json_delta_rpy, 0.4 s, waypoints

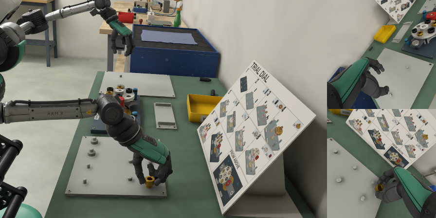R 641 -393 25, 0 2 -100, 99 11 0, 19, tips 15 29 125, 24 62 126, 6 62 126, -10 40 66, -21 39 59. L 543 385 137, 1 0 -100, -89 45 0, 45, tips 15 -16 124, 24 -76 125, 6 -76 125, -10 -41 66, -21 -39 60. Base. Camera 576 -1062 505, 11 91 -40, 99 -8 9

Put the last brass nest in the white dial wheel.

{"right": {"position": {"x": 0.0, "y": -0.2, "z": -0.9}, "rotation": {"roll": 0.0, "pitch": 0.1, "yaw": 0.0}, "grip": 0.01, "thumb": {"thumb_x": 2.2, "thumb_y": 26.0, "thumb_z": -9.4}, "index": {"index_x": -2.0, "index_y": -11.1, "index_z": -4.5}, "middle": {"middle_x": -0.4, "middle_y": -10.1, "middle_z": -5.4}, "ring": {"ring_x": 0.0, "ring_y": 0.0, "ring_z": -3.9}, "little": {"little_x": 0.9, "little_y": 0.0, "little_z": -3.5}}, "left": {"position": {"x": 0.2, "y": -0.1, "z": -0.2}, "thumb": {"thumb_x": 0.1, "thumb_y": -0.1, "thumb_z": 0.0}, "index": {"index_x": 0.0, "index_y": -0.1, "index_z": 0.0}, "middle": {"middle_x": 0.0, "middle_y": -0.7, "middle_z": 0.0}, "ring": {"ring_x": 0.0, "ring_y": 0.0, "ring_z": 0.1}, "little": {"little_x": 0.2, "little_y": 0.0, "little_z": 0.0}}, "base": {"forward": 0.1, "left": 0.0, "turn_left": 0.0}}
